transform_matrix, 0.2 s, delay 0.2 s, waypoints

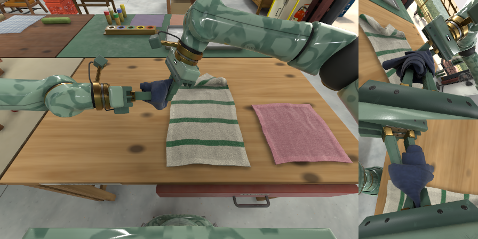R 494 35 961, -15 42 -90, 93 36 1, 10. L 470 69 982, 34 -89 -31, -66 -46 60, 21. Base. Head 0 54. Camera 179 0 1270, 58 0 -81, 0 -100 0
right matrix: -0.321 0.935 -0.154 0.494 0.836 0.356 0.418 0.035 0.446 0.005 -0.895 0.961; gripper: 0.010
left matrix: 0.675 -0.657 0.335 0.470 -0.004 -0.458 -0.889 0.069 0.738 0.599 -0.312 0.982; gripper: 0.021
base: 0.000 0.000 0.000
head: 0.001 0.951

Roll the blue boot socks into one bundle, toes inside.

right matrix: -0.323 0.936 -0.142 0.500 0.838 0.353 0.415 0.014 0.439 0.015 -0.899 0.953; gripper: 0.006
left matrix: 0.681 -0.656 0.325 0.466 -0.008 -0.451 -0.893 0.075 0.732 0.605 -0.313 0.983; gripper: 0.022
head: 0.017 0.951
